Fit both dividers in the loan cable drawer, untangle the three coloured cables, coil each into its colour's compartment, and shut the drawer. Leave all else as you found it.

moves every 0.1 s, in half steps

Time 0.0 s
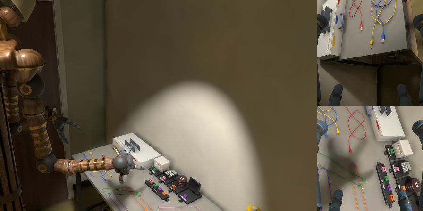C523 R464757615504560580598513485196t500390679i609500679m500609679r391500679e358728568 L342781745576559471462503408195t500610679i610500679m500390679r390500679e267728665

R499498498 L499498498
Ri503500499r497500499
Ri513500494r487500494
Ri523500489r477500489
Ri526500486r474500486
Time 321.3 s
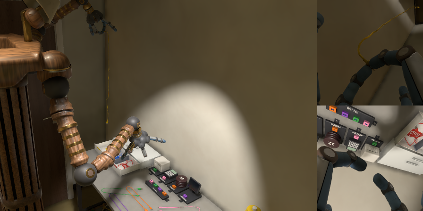C523 R489739633522589539468469590025t500478663i644500660m500522663r354500657e424706518 L400578788545582535473550418001t500512664i615500677m500491661r385500677e282579767

R452436507510500525500 L509506408463462483500e509490498
R452436507511498527500 L509504408463460483500e512490498
R454436506511498527500 L509504408463460483500e513490500
R453436509510498525500 L509506411462462484500e512490498
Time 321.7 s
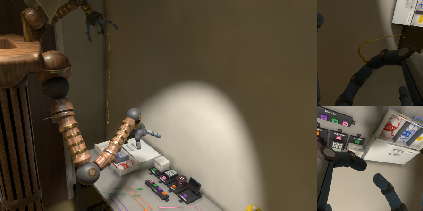C523 R478725635505589546475457587025t500478663i644500660m500522663r354500657e427706521 L403579768547584527507527404001t500512664i615500677m500491661r385500677e283576767

R453436509510498525500 L509506416463464486500e512488498
R452436510508498527500 L508506420467464488500e513486497
R452436510508500527500e531486506 L507504425468466489500e512484496
R452438507511500527500e538472487 L506504431470470491500
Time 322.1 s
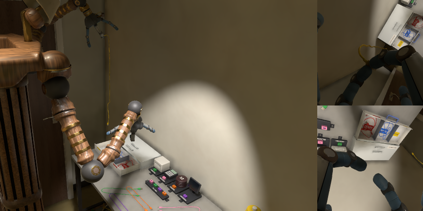C523 R467711637488585551484448584025t500478663i644500660m500522663r354500657e432704523 L406581750549585520536501407001t500512664i615500677m500491661r385500677e285572765

R452436507511498527500e535474490 L504502438474474493500
R452436507510498528500e526486507 L504502443477478493500
R453438509508498527500e520494515 L504502453481480495500
R456442509509498524500e517496515 L502504460482482497500
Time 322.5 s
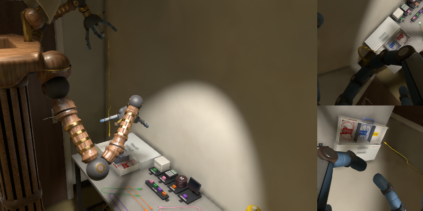C523 R456696639471578556494440580025t500478663i644500660m500522663r354500657e438700523 L407582738551585514553483417001t500512664i615500677m500491661r385500677e286569764

R462448510507498522500 L501508469485486497500
R465454507508498519500 L500512477490492497500
R471464505507500515500 L499516486496496498500
R480474503504500512500 L498516494
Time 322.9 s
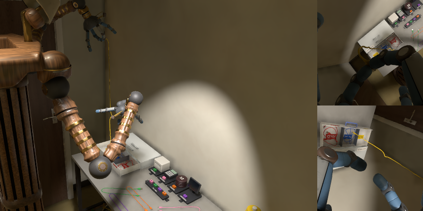C523 R448686641461571559502437577025t500478663i644500660m500522663r354500657e440700525 L408585733551585512559475423001t500512664i615500677m500491661r385500677e286568764

R488488502 L496508498
R497496500
R499498498501500502500
hold
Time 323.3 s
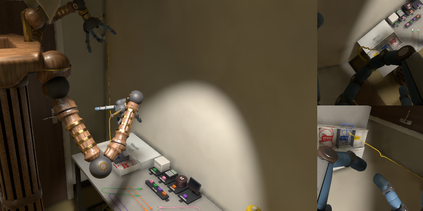C523 R447685641458569559504436577025t500478663i644500660m500522663r354500657e440700526 L408586733551585512559475423001t500512664i615500677m500491661r385500677e286569764

hold
hold
L499498496
R497500500 L499498493
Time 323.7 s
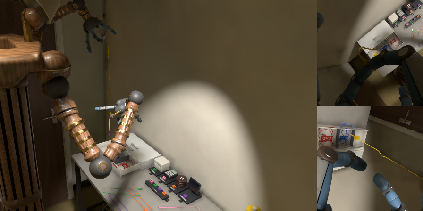C523 R447685641458569559504436577025t500478663i644500660m500522663r354500657e440700526 L408586732551585512559475423001t500512664i615500677m500491661r385500677e286569764

hold
hold
hold
hold
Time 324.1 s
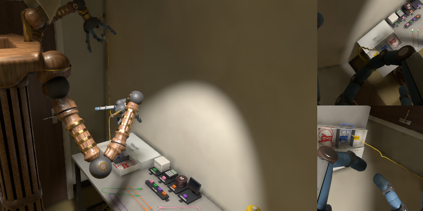C523 R447685642458569559504436577025t500478663i644500660m500522663r354500657e440700526 L408586732551585512559475423001t500512664i615500677m500491661r385500677e286569764

hold
hold
hold
hold
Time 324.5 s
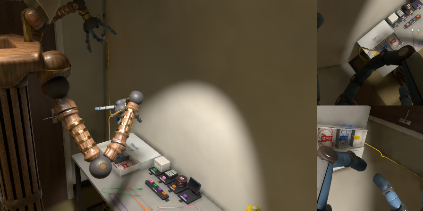C523 R447685642458569559504436577025t500478663i644500660m500522663r354500657e440700526 L408586732551585512559475423001t500512664i615500677m500491661r385500677e286569764

hold
hold
hold
hold
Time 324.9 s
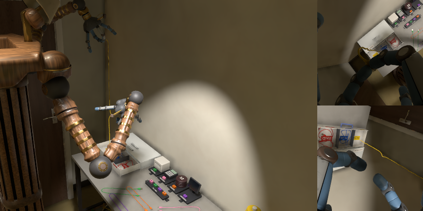C523 R447685642458569559504436577025t500478663i644500660m500522663r354500657e440700526 L408586732551585512559475423001t500512664i615500677m500491661r385500677e286569764

hold
hold
hold
hold
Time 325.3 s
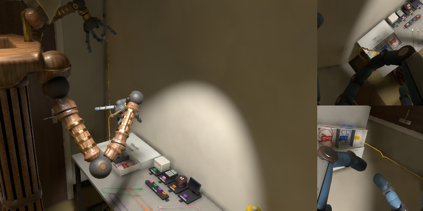C523 R447685642458569559504436577025t500478663i644500660m500522663r354500657e440700526 L408586732551585512559475423001t500512664i615500677m500491661r385500677e286569764

hold
hold
hold
hold
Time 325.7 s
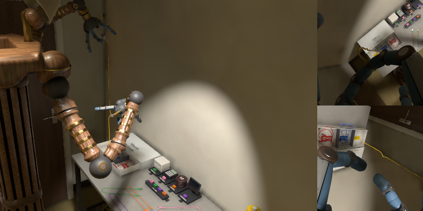C523 R447685642458569559504436577025t500478663i644500660m500522663r354500657e440700526 L408586732551585512559475423001t500512664i615500677m500491661r385500677e286569764

hold
hold
hold
hold
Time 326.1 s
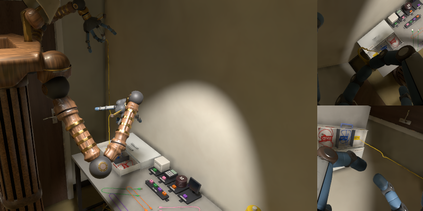C523 R447685642458569559504436577025t500478663i644500660m500522663r354500657e440700526 L408586732551585512559475423001t500512664i615500677m500491661r385500677e286569764

hold
hold
hold
hold
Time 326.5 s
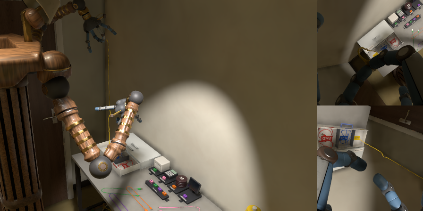C523 R447685642458569559504436577025t500478663i644500660m500522663r354500657e440700526 L408586732551585512559475423001t500512664i615500677m500491661r385500677e286569764

hold
hold
hold
hold
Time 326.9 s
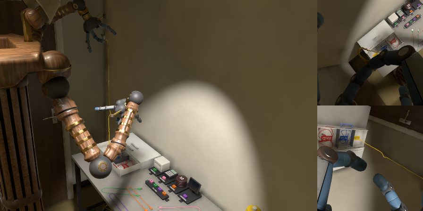C523 R447685642458569559504436577025t500478663i644500660m500522663r354500657e440700526 L408586732551585512559475423001t500512664i615500677m500491661r385500677e286569764

hold
hold
hold
hold
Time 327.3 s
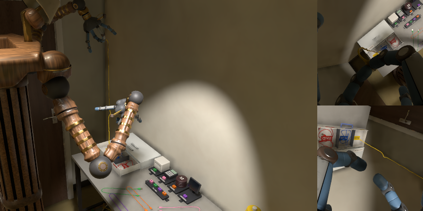C523 R447685642458569559504436577025t500478663i644500660m500522663r354500657e440700526 L408586732551585512559475423001t500512664i615500677m500491661r385500677e286569764

hold
hold
hold
hold
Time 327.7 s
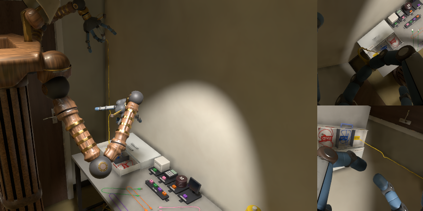C523 R447685642458569559504436577025t500478663i644500660m500522663r354500657e440700526 L408586732551585512559475423001t500512664i615500677m500491661r385500677e286569764

hold
hold
hold
hold
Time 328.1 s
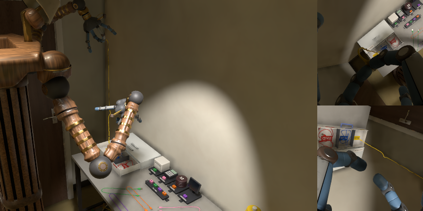C523 R447685642458569559504436577025t500478663i644500660m500522663r354500657e440700526 L408586732551585512559475423001t500512664i615500677m500491661r385500677e286569764

hold
hold
hold
hold
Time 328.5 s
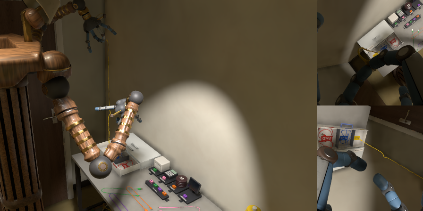C523 R447685642458569559504436577025t500478663i644500660m500522663r354500657e440700526 L408586732551585512559475423001t500512664i615500677m500491661r385500677e286569764

hold
hold
hold
hold
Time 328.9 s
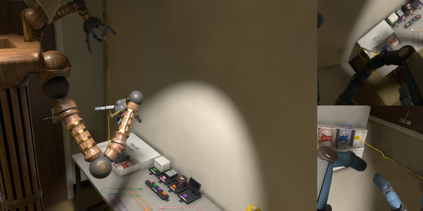C523 R447685642458569559504436577025t500478663i644500660m500522663r354500657e440700526 L408586732551585512559475423001t500512664i615500677m500491661r385500677e286569764

hold
hold
hold
hold
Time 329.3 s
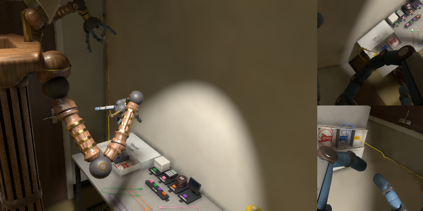C523 R447685642458569559504436577025t500478663i644500660m500522663r354500657e440700526 L408586732551585512559475423001t500512664i615500677m500491661r385500677e286569764

hold
hold
hold
L492508503
L486520511
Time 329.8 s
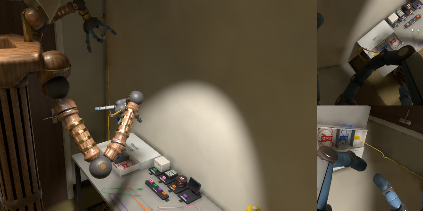C523 R447685642458569559504436577025t500478663i644500660m500522663r354500657e440700526 L408587732551585512559475423001t500512664i615500677m500491661r385500677e286570765

L484524515
L484522515
L484522512
L486522511
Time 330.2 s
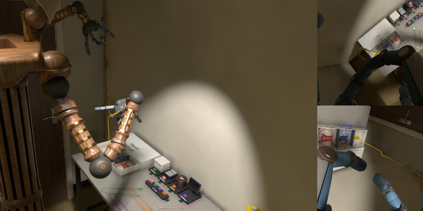C523 R447685642458569559504436577025t500478663i644500660m500522663r354500657e440700526 L405592736551585512559475423001t500512664i615500677m500491661r385500677e282575766

R498500497 L487522513
L487522513
L486524511
L486522511e484518502
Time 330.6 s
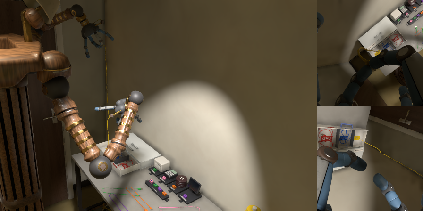C523 R447685642458569559504436577025t500478663i644500660m500522663r354500657e440701526 L402598739551585511559475423001t500512664i615500677m500491661r385500677e278580767

L486522514e483518501
L486522514
L486522511
L486522511
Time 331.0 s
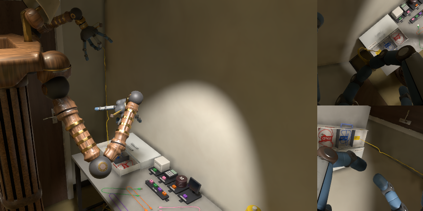C523 R447685642458569559504436577025t500478663i644500660m500522663r354500657e440701526 L400603743551585512559475423001t500512664i615500677m500491661r385500677e274585767

L487522513
L487520513500500503500
L490516510
L495512509
